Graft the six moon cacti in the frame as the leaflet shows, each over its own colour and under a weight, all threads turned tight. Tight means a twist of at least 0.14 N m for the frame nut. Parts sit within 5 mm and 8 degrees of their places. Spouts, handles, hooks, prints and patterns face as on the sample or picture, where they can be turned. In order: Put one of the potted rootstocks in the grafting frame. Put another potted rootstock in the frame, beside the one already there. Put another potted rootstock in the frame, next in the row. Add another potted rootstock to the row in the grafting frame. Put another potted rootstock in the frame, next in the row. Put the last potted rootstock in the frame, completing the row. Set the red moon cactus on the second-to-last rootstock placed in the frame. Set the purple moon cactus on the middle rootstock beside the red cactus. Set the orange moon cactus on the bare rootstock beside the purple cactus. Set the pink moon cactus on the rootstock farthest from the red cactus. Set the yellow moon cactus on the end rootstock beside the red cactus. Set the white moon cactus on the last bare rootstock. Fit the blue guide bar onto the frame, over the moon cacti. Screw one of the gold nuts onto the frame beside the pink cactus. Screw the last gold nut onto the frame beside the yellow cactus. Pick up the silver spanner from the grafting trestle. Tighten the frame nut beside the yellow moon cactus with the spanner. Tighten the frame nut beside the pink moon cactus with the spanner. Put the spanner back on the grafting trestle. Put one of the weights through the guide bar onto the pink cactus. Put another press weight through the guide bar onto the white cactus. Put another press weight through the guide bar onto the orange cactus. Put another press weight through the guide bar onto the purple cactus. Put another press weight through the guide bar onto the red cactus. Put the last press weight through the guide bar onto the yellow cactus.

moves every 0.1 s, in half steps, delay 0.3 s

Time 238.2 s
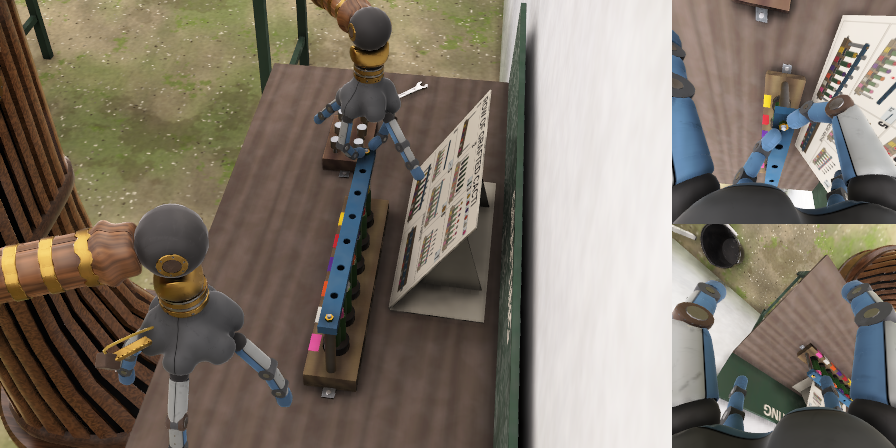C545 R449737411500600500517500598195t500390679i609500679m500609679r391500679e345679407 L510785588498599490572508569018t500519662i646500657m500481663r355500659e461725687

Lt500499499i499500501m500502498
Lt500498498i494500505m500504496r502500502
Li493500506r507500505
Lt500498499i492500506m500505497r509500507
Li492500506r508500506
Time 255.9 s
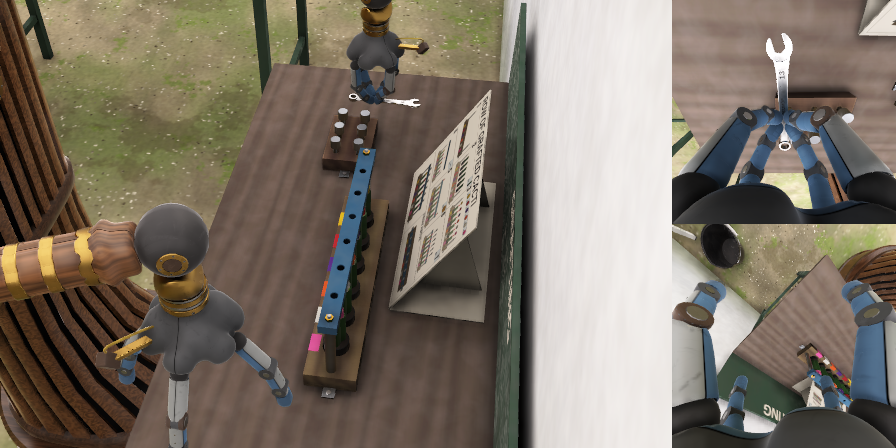C545 R449737411500600500517500598195t500390679i609500679m500609679r391500679e345679407 L516799658500600501551501414006t500513678i514498678m502487677r487503677e436713723

L476468447499536501500e521492484
L476468447499536501500
L476468447500536500500
L475468445500536500500
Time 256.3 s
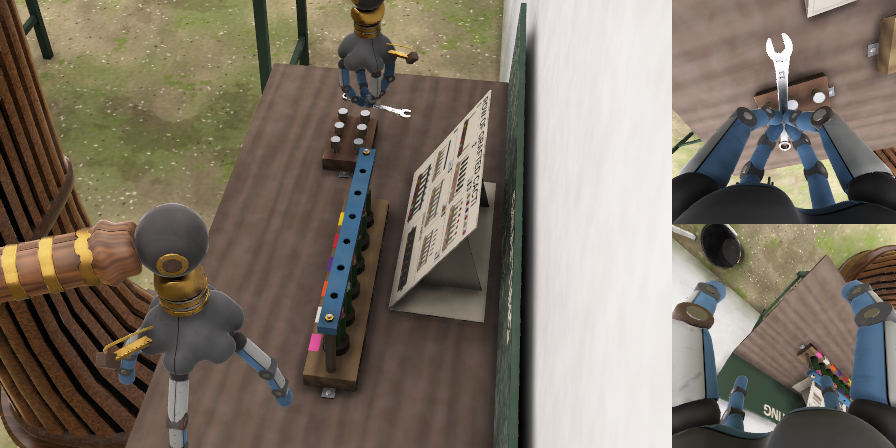C545 R449737411500600500517500598195t500390679i609500679m500609679r391500679e345679407 L511794647500600501527501404006t500513678i514498678m502487677r487503677e439710722

L475468445499536501500
L476468447499536501500
L476468447499536501500
L475468448500536500500
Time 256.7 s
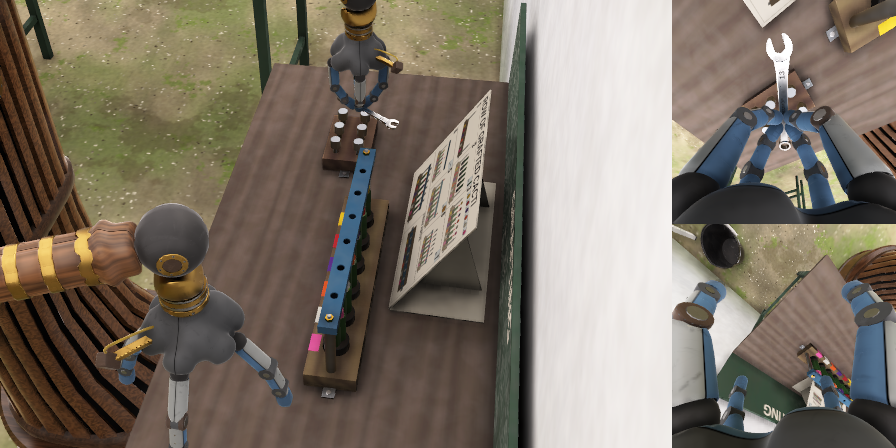C545 R449737411500600500517500598195t500390679i609500679m500609679r391500679e345679407 L506786633500600501496501400006t500513678i514498678m502487677r487503677e445705717

L475472448500536500500
L476474453499534501500
L481484462499526501500
L488494475499516499500e514508483
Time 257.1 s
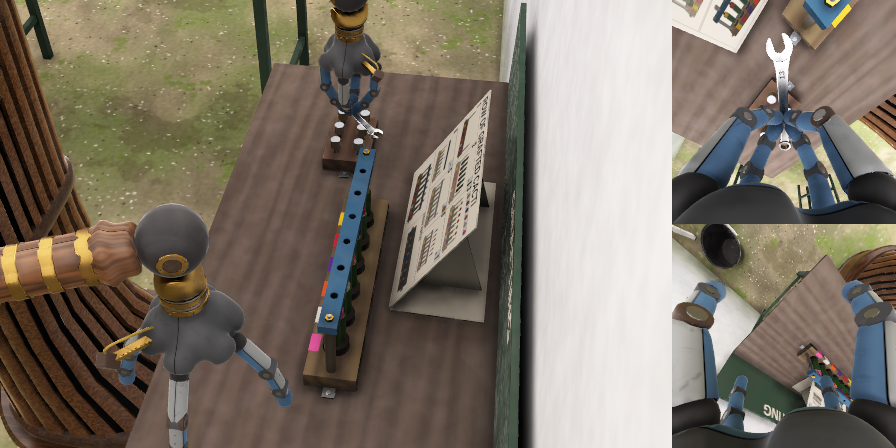C545 R449737411500600500517500598195t500390679i609500679m500609679r391500679e345679407 L500779621500600501469501405006t500513678i514498678m502487677r487503677e451700712

L494500489499508499500
L497500500
L497500503499500501500
L497500503
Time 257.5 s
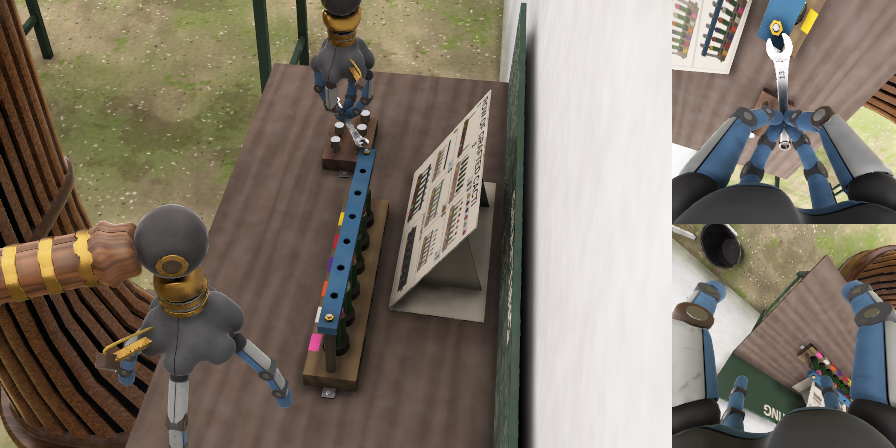C545 R449737411500600500517500598195t500390679i609500679m500609679r391500679e345679407 L498777615501600501456501410006t500513678i514498678m502487677r487503677e453700709

hold
hold
hold
hold
L499498504
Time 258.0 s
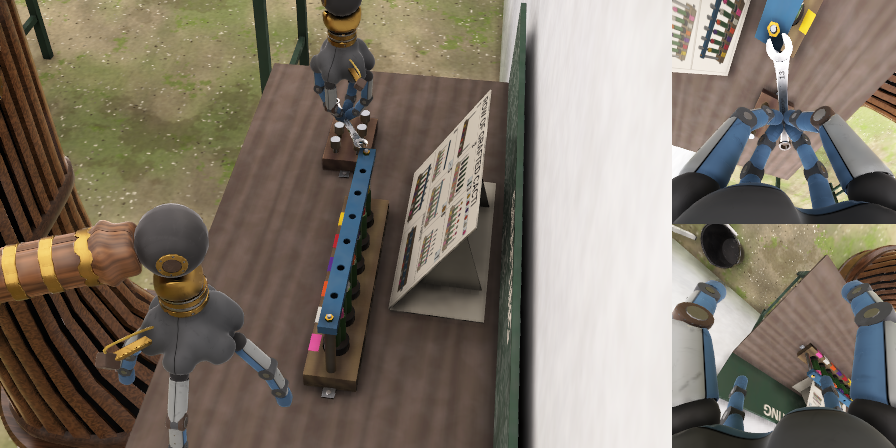C545 R449737411500600500517500598195t500390679i609500679m500609679r391500679e345679407 L498778615500600501455500411006t500513678i514498678m502487677r487503677e454700709

hold
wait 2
L494510503499500499500
L494520503496500499500
L499516499
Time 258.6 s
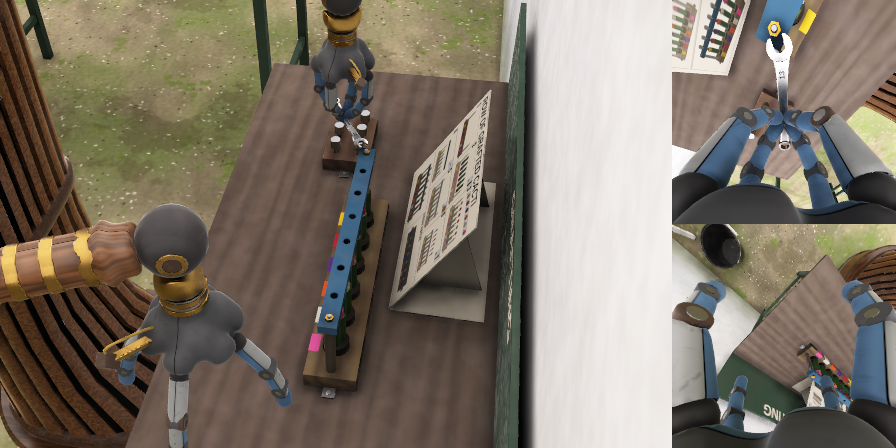C545 R449737411500600500517500598195t500390679i609500679m500609679r391500679e345679407 L498778615500600501455500411006t500513678i514498678m502487677r487503677e453700709

L506506494499498499500
L507502490
L507500490
L505498491
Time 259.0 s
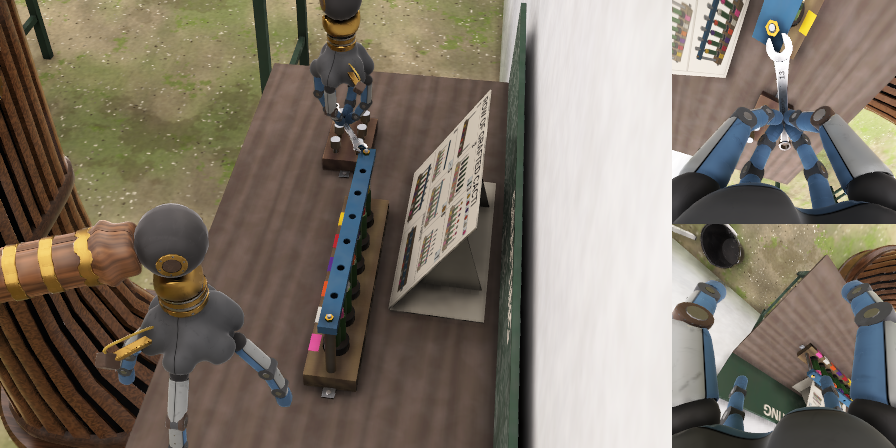C545 R449736411500600500517500598195t500390679i609500679m500609679r391500679e345679407 L498781614500600499456499410006t500513678i514498678m502487677r487503677e452702710

L504498493
L503498497
hold
hold
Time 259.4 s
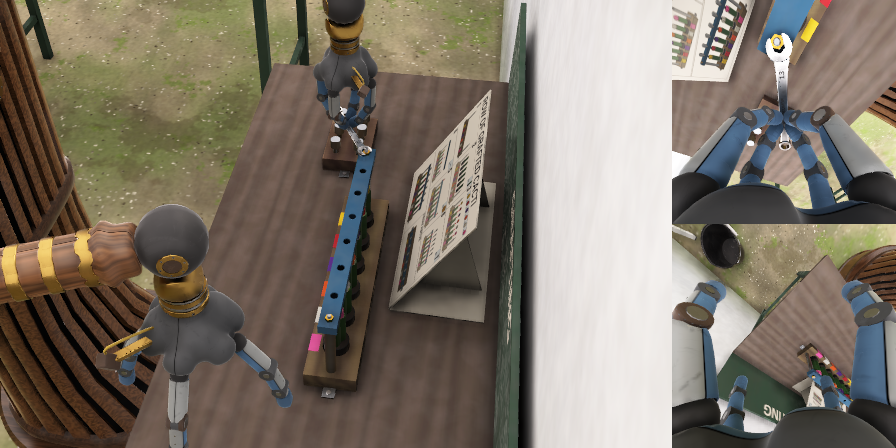C545 R449737411500600500517500598195t500390679i609500679m500609679r391500679e345679407 L500781612501600499456499410006t500513678i514498678m502487677r487503677e454703707

L502498504500506500500
L506498506500512500500
L513500507500518500500
L519500509499524499500
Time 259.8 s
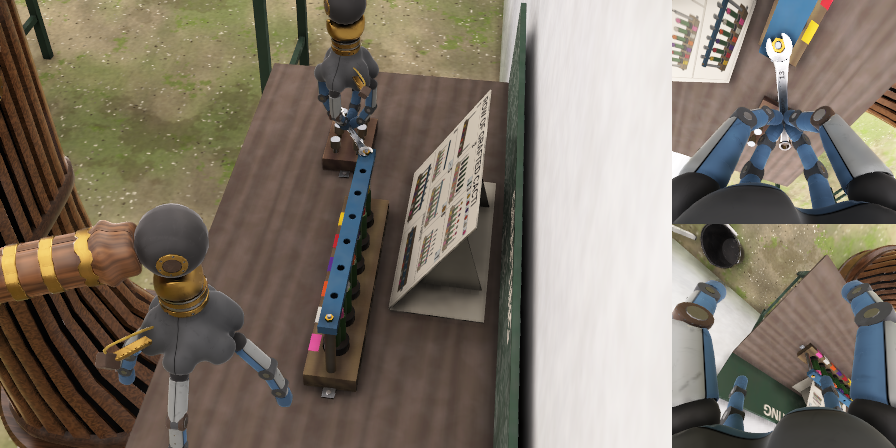C545 R449737411500600500517500598195t500390679i609500679m500609679r391500679e345679407 L500781612501600499456499410006t500513678i514498678m502487677r487503677e455703707

L523498508499528499500
L523498508500530500500
L524498506500530500500
L524498504500528500500
